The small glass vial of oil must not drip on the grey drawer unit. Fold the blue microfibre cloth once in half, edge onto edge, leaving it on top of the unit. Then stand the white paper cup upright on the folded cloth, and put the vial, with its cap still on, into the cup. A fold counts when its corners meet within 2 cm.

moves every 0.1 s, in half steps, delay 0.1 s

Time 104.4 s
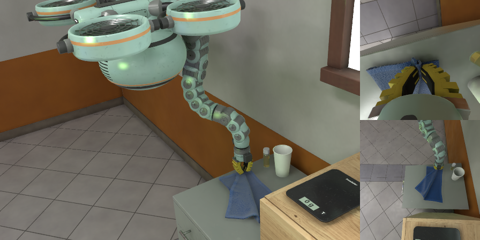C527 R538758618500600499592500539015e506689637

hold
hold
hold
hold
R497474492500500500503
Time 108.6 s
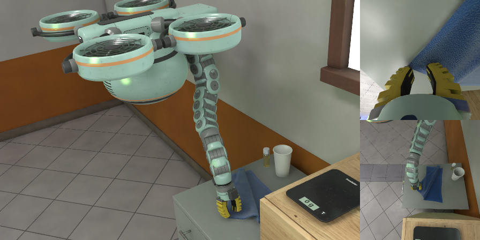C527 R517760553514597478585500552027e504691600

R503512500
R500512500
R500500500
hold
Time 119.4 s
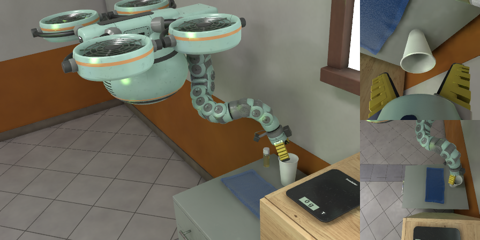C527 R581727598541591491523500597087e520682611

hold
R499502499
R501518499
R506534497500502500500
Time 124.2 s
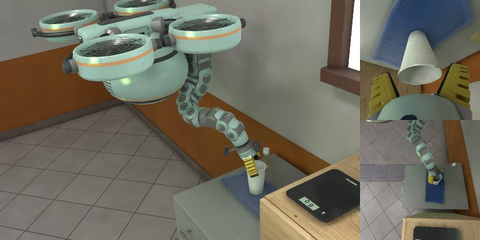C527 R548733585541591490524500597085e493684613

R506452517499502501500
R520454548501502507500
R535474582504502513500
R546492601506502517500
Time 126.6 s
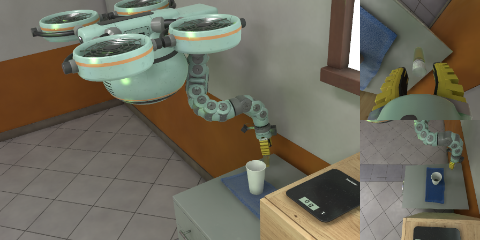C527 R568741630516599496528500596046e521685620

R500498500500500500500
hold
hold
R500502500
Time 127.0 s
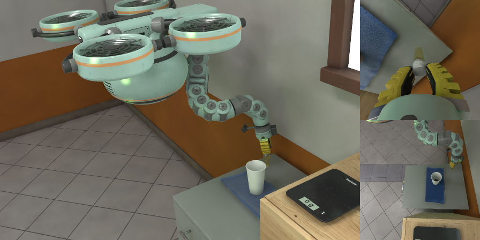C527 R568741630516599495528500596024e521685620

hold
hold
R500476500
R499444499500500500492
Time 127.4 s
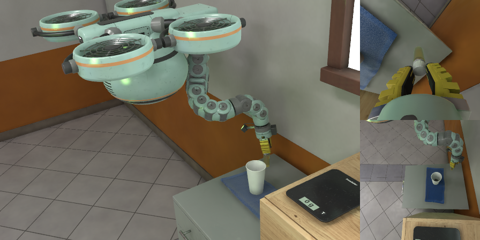C527 R568741630516599495528500596023e521685620

R498414490e500460480
R493400479e500444466
R483402455e487442456
R472414431499498501500e474442449
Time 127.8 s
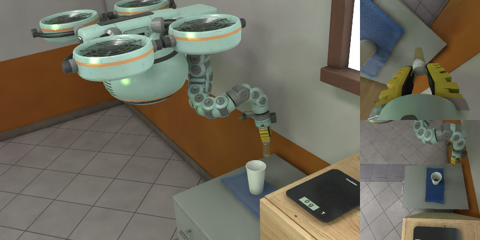C527 R566720626517598496528499596022e520674614

R465430415e464450448
R464440408e459458451
R461454403500498500500e454466455
R458466397499496501500
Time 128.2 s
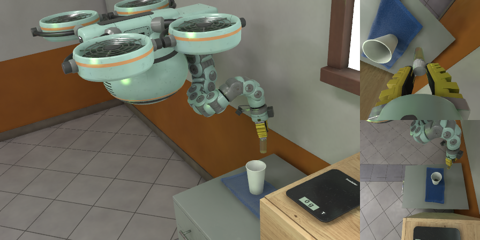C527 R560707608517598496527499596022e512665604

R457480396
R459488399500498500500e463492475
R468496418e477504483
R477502441
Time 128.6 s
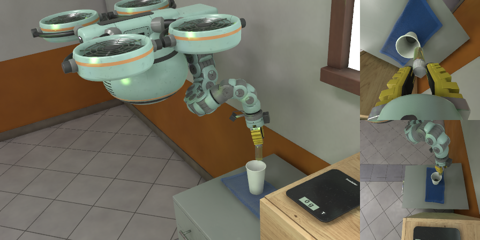C527 R551704588517598497525499597022e504663598

R488502469
R496500487
hold
hold
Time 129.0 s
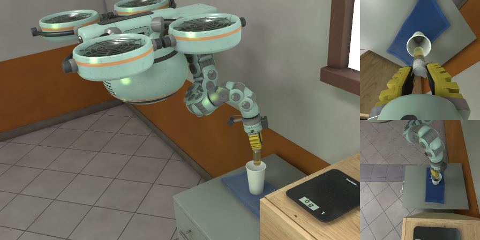C527 R550705584517598496525499597022e504663598

hold
hold
R494524506500498500500
R490550507e489534520
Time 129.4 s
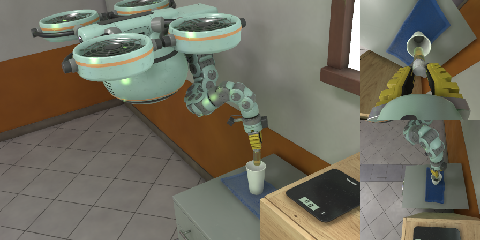C527 R550706584517598496525500597022e503664598

R489570509e492550526
R496572504
R499568501
R499560499
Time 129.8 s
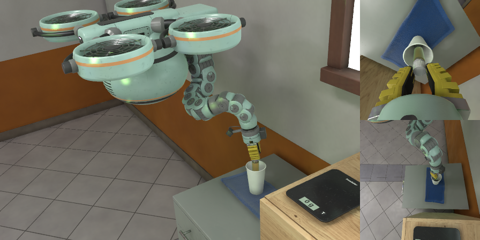C527 R548721586517599497524499597022e502673603

R499548499e504536518
R500536500
R503518500
R501506499
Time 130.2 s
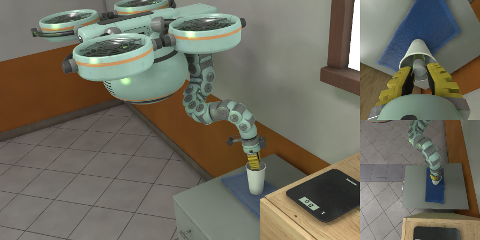C527 R548729586517599496524500597022e503678606

hold
hold
R500500500500500500510
R500500500500500500509
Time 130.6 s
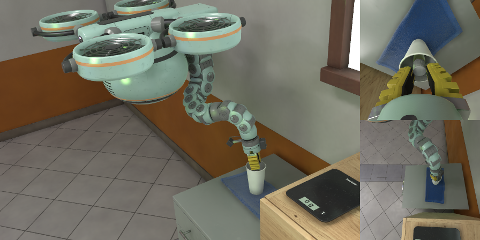C527 R548729585517599496524500597022e503678606

hold
hold
hold
hold
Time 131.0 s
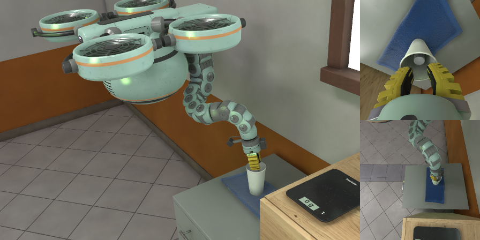C527 R548729585517599496524500597028e503678606

R500498500
R500484500
R500470500
R500464500
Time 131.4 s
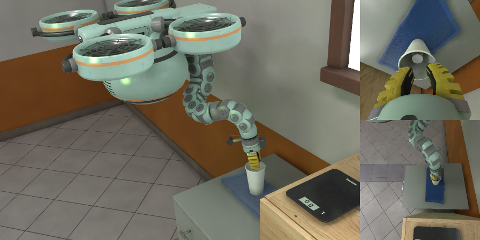C527 R548726586517598496524500597027e503677605

R500468500
R500480500
hold
hold
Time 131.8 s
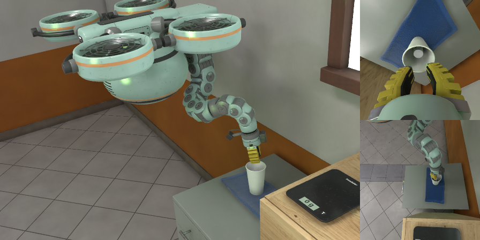C527 R548721585517598496524500597027e503675604

hold
hold
R500480500500500500540e497484492
R500458500500500500540e494466483
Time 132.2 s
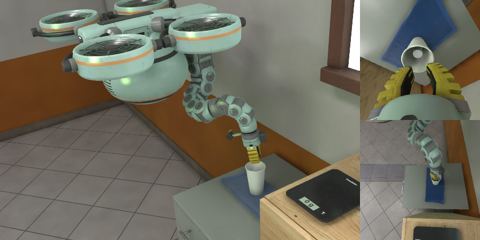C527 R548720586517598496524500597027e503674603

R499438499500502500540e498462479
R499432499500502500540e497454477
R500438500500500500540e498454479
R499456501500500503538e501466484
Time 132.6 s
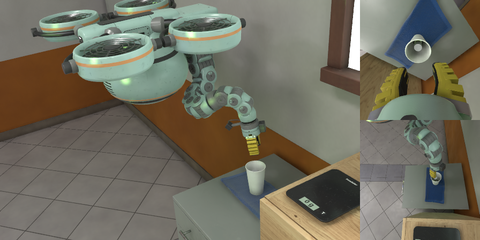C527 R548707586517598496525500597057e502665599

R499476499
R500492500
hold
hold
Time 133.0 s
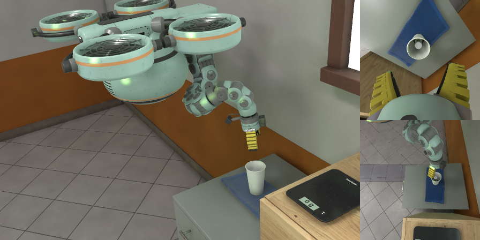C527 R548704586516599496525500597087e502663598

hold
hold
hold
hold
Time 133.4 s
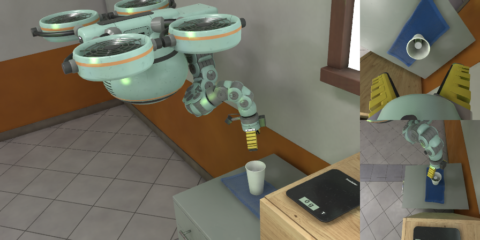C527 R548704586516599496525500597087e502663598

hold
hold
hold
hold
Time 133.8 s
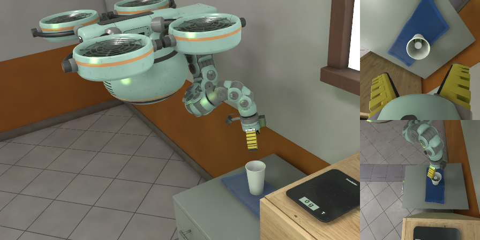C527 R548704586516599496525500597087e502663598

done
